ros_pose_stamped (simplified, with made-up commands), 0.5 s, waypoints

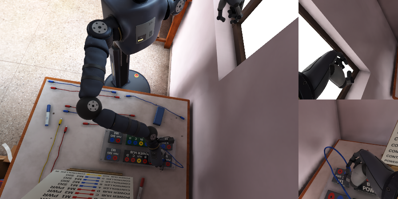R 702 -275 132, 44 39 -81, 66 -75 0, 3, tips 18 34 107, 18 58 108, 6 46 62, -10 43 56, -22 42 51. L 386 212 588, 50 0 -87, -87 0 -50, 12, tips 17 -28 106, 17 -66 108, 6 -43 74, -10 -40 66, -21 -39 60. Base. Camera 552 -450 1044, -19 34 -92, 62 77 16
right_pose: {position: {x: 0.7025, y: -0.2747, z: 0.1322}, orientation: {x: -0.891, y: -0.335, z: -0.286, w: 0.110}}
right_gripper: {position: 0.0028}
right_thumb: {thumb_x: 0.0180, thumb_y: 0.0339, thumb_z: 0.1065}
right_index: {index_x: 0.0182, index_y: 0.0580, index_z: 0.1082}
right_middle: {middle_x: 0.0064, middle_y: 0.0455, middle_z: 0.0620}
right_ring: {ring_x: -0.0101, ring_y: 0.0435, ring_z: 0.0556}
right_little: {little_x: -0.0221, little_y: 0.0422, little_z: 0.0508}
left_pose: {position: {x: 0.3862, y: 0.2121, z: 0.5877}, orientation: {x: -0.683, y: 0.683, z: -0.183, w: 0.183}}
left_gripper: {position: 0.0120}
left_thumb: {thumb_x: 0.0171, thumb_y: -0.0278, thumb_z: 0.1060}
left_index: {index_x: 0.0173, index_y: -0.0663, index_z: 0.1081}
left_middle: {middle_x: 0.0061, middle_y: -0.0434, middle_z: 0.0745}
left_ring: {ring_x: -0.0100, ring_y: -0.0403, ring_z: 0.0662}
left_little: {little_x: -0.0215, little_y: -0.0392, little_z: 0.0596}
base: {forward: 0.0000, left: 0.0000, turn_left: 0.000}

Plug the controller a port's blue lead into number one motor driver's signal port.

right_pose: {position: {x: 0.7238, y: -0.2766, z: 0.0787}, orientation: {x: -0.856, y: -0.354, z: -0.348, w: 0.146}}
right_gripper: {position: 0.0000}
right_thumb: {thumb_x: 0.0202, thumb_y: 0.0517, thumb_z: 0.0953}
right_index: {index_x: 0.0224, index_y: 0.0412, index_z: 0.0969}
right_middle: {middle_x: 0.0064, middle_y: 0.0456, middle_z: 0.0620}
right_ring: {ring_x: -0.0102, ring_y: 0.0437, ring_z: 0.0553}
right_little: {little_x: -0.0215, little_y: 0.0418, little_z: 0.0509}
left_pose: {position: {x: 0.3865, y: 0.2125, z: 0.5871}, orientation: {x: -0.683, y: 0.683, z: -0.183, w: 0.183}}
left_gripper: {position: 0.0122}
left_thumb: {thumb_x: 0.0171, thumb_y: -0.0277, thumb_z: 0.1061}
left_index: {index_x: 0.0170, index_y: -0.0663, index_z: 0.1081}
left_middle: {middle_x: 0.0060, middle_y: -0.0431, middle_z: 0.0744}
left_ring: {ring_x: -0.0101, ring_y: -0.0402, ring_z: 0.0666}
left_little: {little_x: -0.0210, little_y: -0.0390, little_z: 0.0603}
base: {forward: 0.0000, left: 0.0000, turn_left: -0.001}
